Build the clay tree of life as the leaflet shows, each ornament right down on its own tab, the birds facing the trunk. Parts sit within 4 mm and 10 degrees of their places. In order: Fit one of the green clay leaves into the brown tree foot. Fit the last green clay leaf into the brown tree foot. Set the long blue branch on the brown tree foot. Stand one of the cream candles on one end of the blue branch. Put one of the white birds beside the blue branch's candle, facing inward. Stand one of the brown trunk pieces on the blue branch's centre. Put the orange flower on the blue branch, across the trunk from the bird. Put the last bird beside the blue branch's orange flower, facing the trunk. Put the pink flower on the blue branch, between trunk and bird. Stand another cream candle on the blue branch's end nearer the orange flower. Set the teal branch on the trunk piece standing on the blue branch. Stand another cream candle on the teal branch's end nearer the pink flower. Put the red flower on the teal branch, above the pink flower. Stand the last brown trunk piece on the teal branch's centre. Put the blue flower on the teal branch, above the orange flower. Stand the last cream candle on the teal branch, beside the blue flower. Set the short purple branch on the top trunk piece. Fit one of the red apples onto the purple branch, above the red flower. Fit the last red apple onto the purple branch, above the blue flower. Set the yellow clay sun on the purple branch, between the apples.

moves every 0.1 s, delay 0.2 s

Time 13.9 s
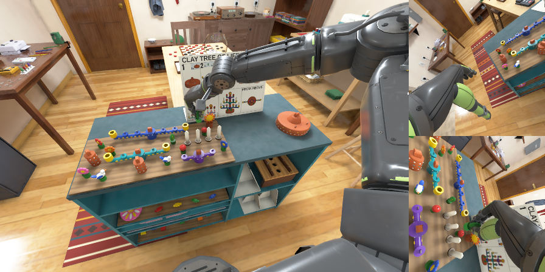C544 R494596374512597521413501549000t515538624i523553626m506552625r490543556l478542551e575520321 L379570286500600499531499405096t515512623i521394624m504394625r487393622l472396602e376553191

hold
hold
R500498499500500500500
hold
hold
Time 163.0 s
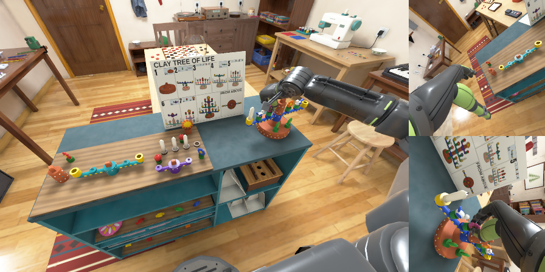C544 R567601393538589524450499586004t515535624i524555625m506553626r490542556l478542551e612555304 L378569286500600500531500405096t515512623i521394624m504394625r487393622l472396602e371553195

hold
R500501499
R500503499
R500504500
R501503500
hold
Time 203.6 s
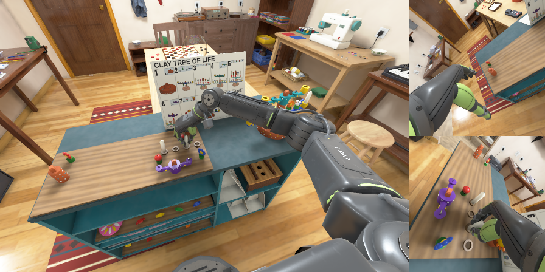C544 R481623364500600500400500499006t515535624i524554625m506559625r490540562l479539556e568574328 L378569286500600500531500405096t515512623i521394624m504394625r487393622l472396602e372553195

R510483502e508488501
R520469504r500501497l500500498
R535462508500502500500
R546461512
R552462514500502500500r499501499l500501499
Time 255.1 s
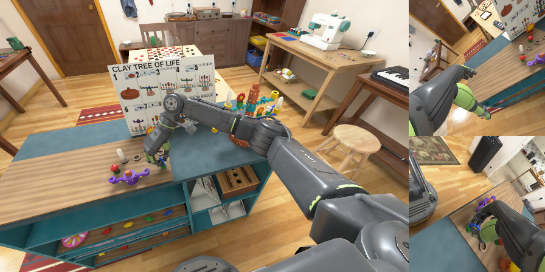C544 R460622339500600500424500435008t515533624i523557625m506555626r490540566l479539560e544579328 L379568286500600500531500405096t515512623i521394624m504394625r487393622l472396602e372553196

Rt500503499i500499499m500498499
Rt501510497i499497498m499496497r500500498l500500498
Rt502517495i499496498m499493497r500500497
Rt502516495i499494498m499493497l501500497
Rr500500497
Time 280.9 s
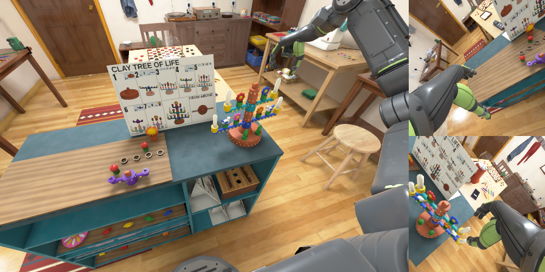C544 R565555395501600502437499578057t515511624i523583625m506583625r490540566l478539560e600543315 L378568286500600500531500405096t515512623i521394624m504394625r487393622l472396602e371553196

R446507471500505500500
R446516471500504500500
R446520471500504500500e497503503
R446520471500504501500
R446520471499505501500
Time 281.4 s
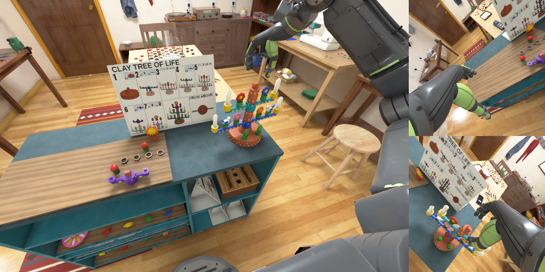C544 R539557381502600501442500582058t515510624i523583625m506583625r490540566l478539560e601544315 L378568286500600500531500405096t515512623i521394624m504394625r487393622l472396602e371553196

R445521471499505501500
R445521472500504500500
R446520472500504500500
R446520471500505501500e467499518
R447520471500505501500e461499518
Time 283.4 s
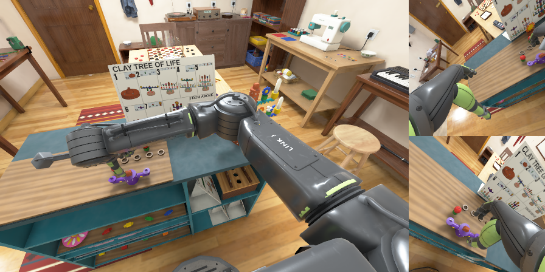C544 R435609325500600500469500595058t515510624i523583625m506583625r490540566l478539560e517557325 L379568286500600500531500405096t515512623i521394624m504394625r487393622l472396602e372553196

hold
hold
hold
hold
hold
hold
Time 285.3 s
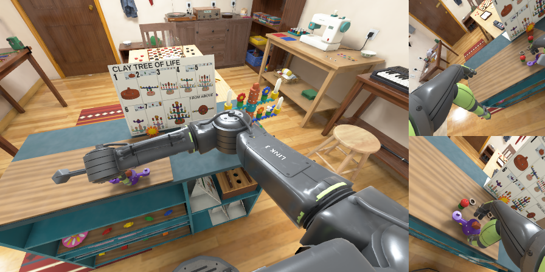C544 R435623325500600500469500595051t515515624i524581625m506581625r490540565l479539559e517568324 L379568286500600500531500405096t515512623i521394624m504394625r487393622l472396602e372553196

hold
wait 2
Rt500505500i500495500m500495500
hold
Rt500505500i500495500m500495500
Rt500504500i500495500m500495500
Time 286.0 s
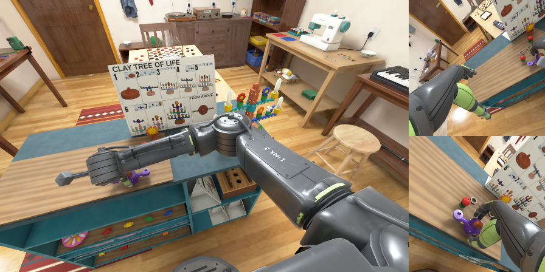C544 R435625325500600500469500595050t515515624i524579626m506579625r490540566l479539560e517569323 L379568286500600500531500405096t515512623i521394624m504394625r487393622l472396602e372553196

Rt500504500i500495500m500495500
Rt500504500i500495500m500495500
Rt500499500i500495500m500495500
Ri500499500m500495500
Rt500509498i499496499m500496498r500500499l500500499
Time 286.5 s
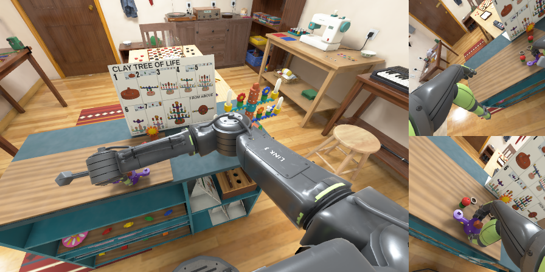C544 R435624325500600500469500595038t515519625i524572626m506571626r490540566l479539560e517569323 L379568286500600500531500405096t515512623i521394624m504394625r487393622l472396602e372553196

Rt501522495i499493498m500494497r500500497l500500497
Ri499492498
Rt502518496i499491498m500493498r500500497
Ri499490498m500491498r500500497l500500498
Rl501500498
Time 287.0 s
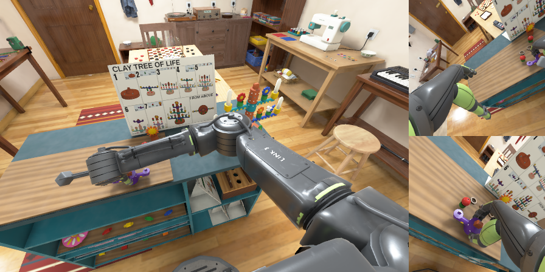C544 R435625325500600500469500595035t515521624i524571625m506571625r490540563l479540557e517569323 L379568286500600500531500405096t515512623i521394624m504394625r487393622l472396602e372553196

Rr500500497l501501498
Rt501518496r500500497l500501498
R501499499
Rr500501497l500500498
hold
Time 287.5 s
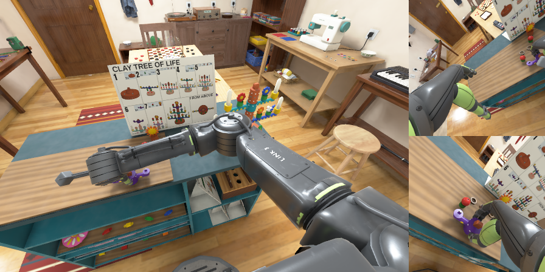C544 R435625325500600500469500595035t516521624i524571625m506570625r490540558l479541553e517569323 L379568286500600500531500405096t515512623i521394624m504394625r487393622l472396602e372553196

Rl500501498
hold
Rr499501499
hold
R501499499
R502497499r500502499
R508483503
R517468509
R530460515t501520495i499489497m499491496
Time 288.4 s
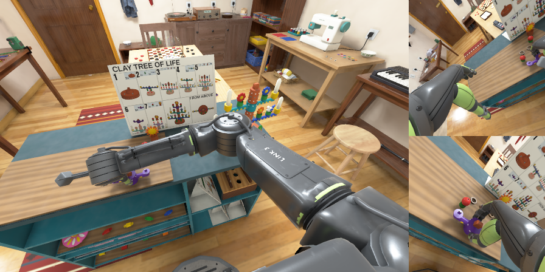C544 R435624325500600500469500595035t515521624i524571625m506570625r490542556l478542551e517569323 L379568286500600500531500405096t515512623i521394624m504394625r487393622l472396602e372553196

R541459520499499500500t501523494i499488497m499489496e541478517
R547460524t501525494i498487497m499488496e546478515
R548461525500498500500m500489496e548480511
R547462524t502526493e549479508
R547463524500499500500t502525493
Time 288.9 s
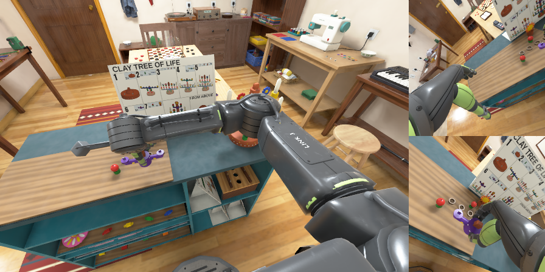C544 R452606334500600500469500595034t515521624i524570625m506569625r490543556l478542551e535560331 L379568286500600500531500405096t515512623i521394624m504394625r487393622l472396602e372553196

R547463524
R547461525500499500500
R548463524
R548463524499499500500e542483490
R547462524499498500500
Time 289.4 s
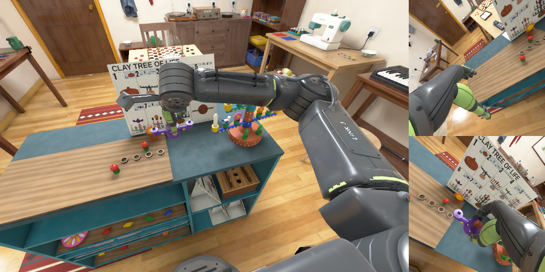C544 R477585348499600500466499594034t515521624i523571625m506570625r490543556l478542551e561550332 L379568286500600500531500405096t515512623i521394624m504394625r487393622l472396602e371553196

R547462524
R547463524500499500500
R548463525
R548463524500499499500
R547463523
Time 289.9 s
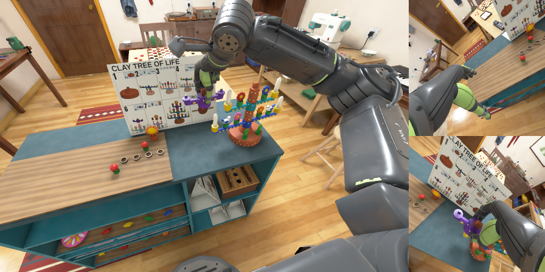C544 R501565362499600500464500593034t515521624i523571625m506570625r490543556l478542551e582543326 L378567286500600500531500405096t515512623i521394624m504394625r487393622l472396602e371553196

R548462524501499500500e518488488
R548465524501498500500
R550468525
R549478525500499500500
R539499520
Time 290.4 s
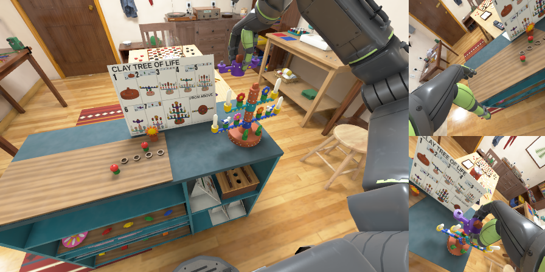C544 R527546376500600500462500592034t515521624i523571625m506570625r490543556l478542551e592538320 L378568286500600500531500405096t515512623i521394624m504394625r487393622l472396602e371553196

R526522514
R514532507
R504530501
R500522499
R500514499
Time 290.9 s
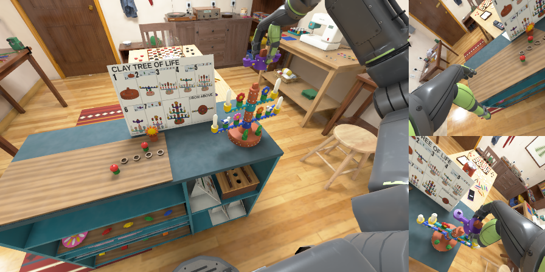C544 R545551386500600500461500592034t515521624i523571625m506570625r490543556l478542551e598544316 L378568286500600500531500405096t515512623i521394624m504394625r487393622l472396602e371553195

R500508499
R500504499
R500503499e503498497
R501502499e503498497
R501500499
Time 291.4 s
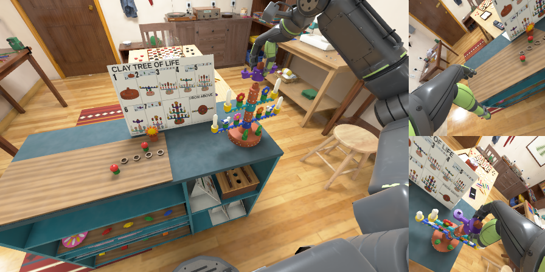C544 R544558386500600500461500592034t515521624i523571625m506570625r490543556l478542551e600545315 L378568286500600500531500405096t515512623i521394624m504394625r487393622l472396602e371553196

R500500499
hold
R500499499
hold
hold
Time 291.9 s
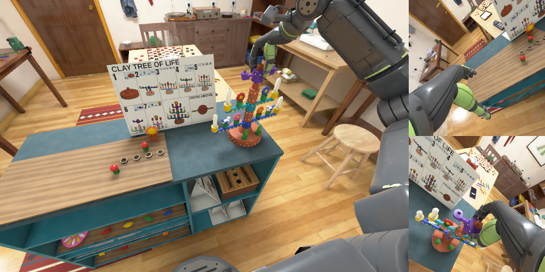C544 R544559386500600500461500592034t515521624i523571625m506570625r490543556l478542551e600545315 L378568286500600500531500405096t515512623i521394624m504394625r487393622l472396602e371553196

hold
R501500499500498500500
R501502500500496501500
R501503501500496501500
R500504500
R500504499500499500500
R500504499
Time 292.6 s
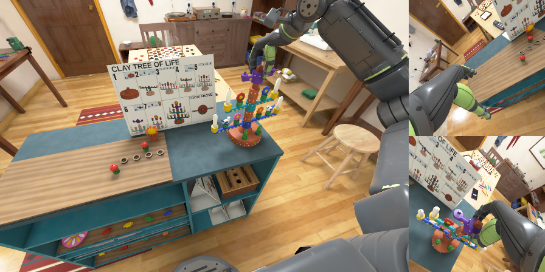C544 R544561387499600500457500590034t515521624i523571625m506570625r490543556l478542551e601546315 L378568286500600500531500405096t515512623i521394624m504394625r487393622l472396602e371553196

R501504499
R501504499
R501504499
R500504499
R500503499
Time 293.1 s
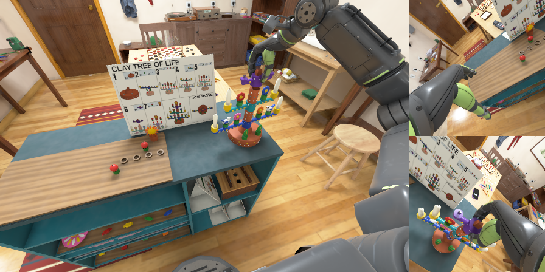C544 R544564387499600500456500590034t515521624i523571625m506570625r490543556l478542551e602548314 L378568286500600500531500405096t515512623i521394624m504394625r487393622l472396602e371553196

R500503500
R501504499
R501504499
R500503499
hold
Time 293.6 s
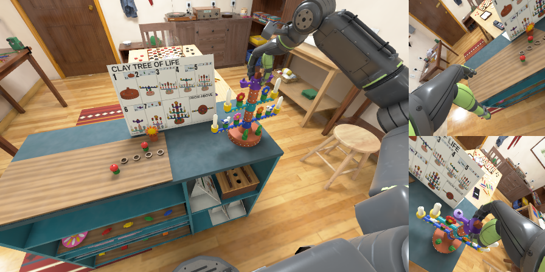C544 R544566387499600500456500590034t515521624i523571625m506570625r490543556l478542551e602548314 L378568286500600500531500405096t515512623i521394624m504394625r487393622l472396602e371553196

hold
hold
Rt501525493
R501503500
hold
R501504499
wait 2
R501499500500500500500
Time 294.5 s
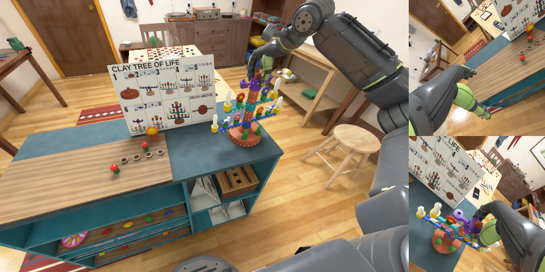C544 R544567387499600501456499590034t515521624i523571625m506570625r490543556l478542551e603549314 L378568286500600500531500405096t515512623i521394624m504394625r487393622l472396602e371553196

hold
hold
hold
R500499499
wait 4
Rt501514497i500492498m500494498
Rt500501500i500499500m500499500
Rt500498500i500502500m500502500
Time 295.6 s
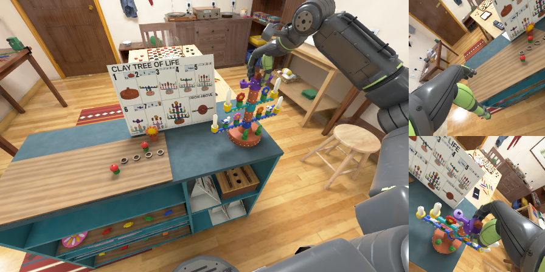C544 R544567387499600501456499590034t515521624i523571625m506570625r490543556l478542551e603549314 L378568286500600500531500405096t515512623i521394624m504394625r487393622l472396602e371553196

Rt500497500i499504500m500504500
Rt500493500i500508500m500509500r500499502l500499502
Ri500507500r500498504
Rt500497500m500505500r500497505l500498505
Ri500501500r500499506l500499503
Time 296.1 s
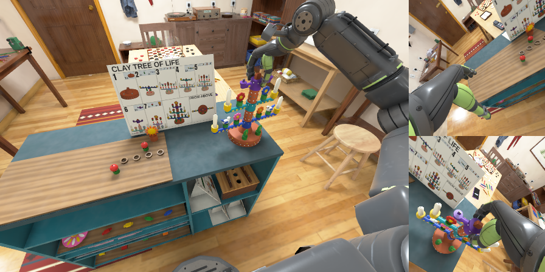C544 R544567387499600501456499590049t515514624i524578625m506578625r490542558l478541553e603549314 L378568286500600500531500405096t515512623i521394624m504394625r487393622l472396602e371553196

hold
Rr500500504l501500502
hold
Rr500500502
Rl500500502
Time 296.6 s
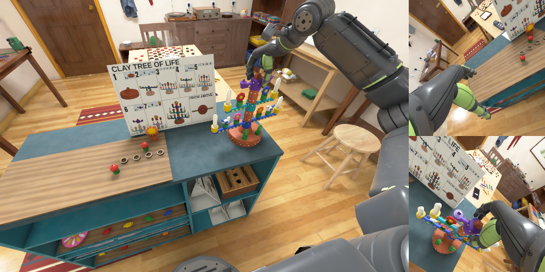C544 R544567387499600501456499590051t515514624i524579625m506580625r490541564l478539557e603549314 L378568286500600500531500405096t515512623i521394624m504394625r487393622l472396602e371553196

R501491499t501502500i500499500m500499500r500500501
R501476499t501510499i500495499m500495499r500500499l500500501
R495462498500499500500t500503500i500499500m500499500r500499500l500500501
R484455495500497499500t501512499i500494500m500494499r500500499l501500499
R469467492500493498500t500498501i500500501m500499501r500500501l500500501
R454495489501487497500
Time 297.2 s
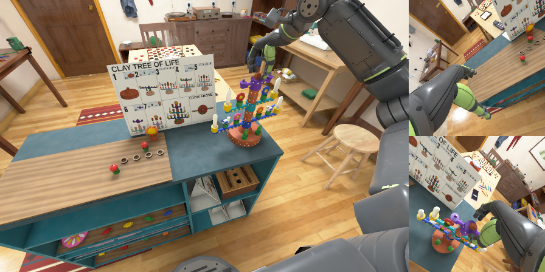C544 R544558387499600500456499590042t515520624i524576625m506577625r490540565l478539559e600546316 L378568286500600500531500405096t515512623i521394624m504394625r487393622l472396602e371553196

R447520487502482497500i500502500e484505511
R447531487502480497500e487510509
R448534487502479498500
R449535487502480498500
R449535487503480498500
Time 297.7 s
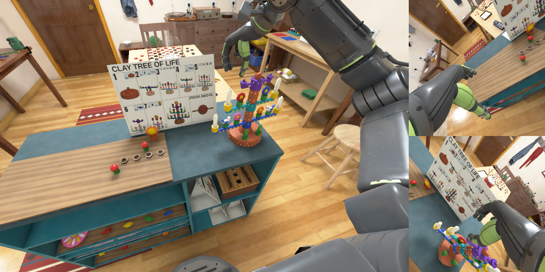C544 R520558381504600503434500576043t515518625i524576626m506576626r490540566l478539560e589544322 L378568286500600500531500405096t515512623i521394624m504394625r487393622l472396602e371553196

R449535487503480498500
R449535486503480498500
R450535486503480499500e473515509
R450535487504480499500e470514508
R450535487504480499500
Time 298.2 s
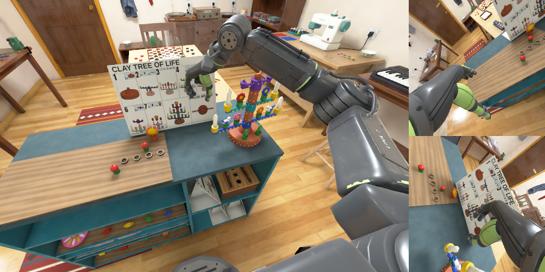C544 R492577374506599509411501545043t515518625i524576625m506576626r490540566l478539560e576553329 L378568286500600500531500405096t515512623i521394624m504394625r487393622l472396602e371553196

R450534487504480500500
R450536487503480500500
R451535487503480500500
R452534487504481501500
R457531488504482501500
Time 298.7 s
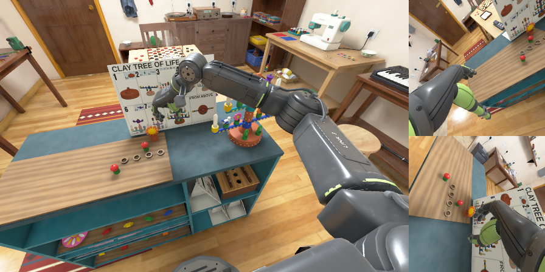C544 R464597367502599517400501509043t515518625i524576625m506576626r490540566l478539560e556562332 L378568286500600500531500405096t515512623i521394624m504394625r487393622l472396602e371553196

R464527490503485501500e464512494
R471522492503488501500e470508494
R480518494502491501500
R489513496501495501500
R496505498
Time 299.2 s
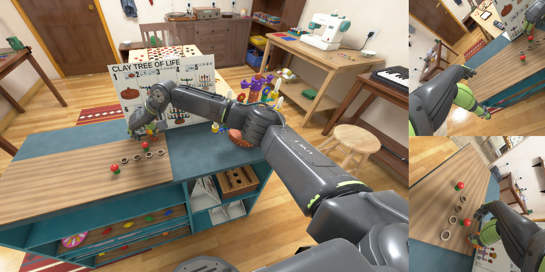C544 R442613361496597522402500478043t515518625i524576625m506576626r490540566l478539560e536569330 L379568286500600500531500405096t515512623i521394624m504394625r487393622l472396602e372553196

hold
R501498499500500500500
hold
hold
hold
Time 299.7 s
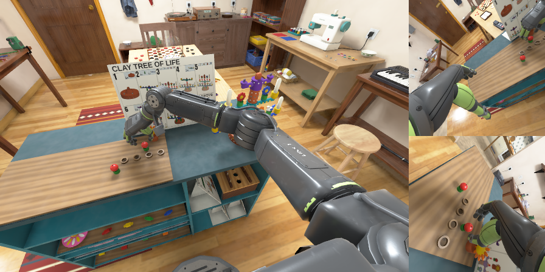C544 R438617360494597523403500474043t515518625i524576625m506576626r490540566l478539560e532571328 L379568286500600500531500405096t515512623i521394624m504394625r487393622l472396602e372553196

hold
R502498500
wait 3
R501512500t500502500i500498500m500498500
R502525500501500501500
R502528499
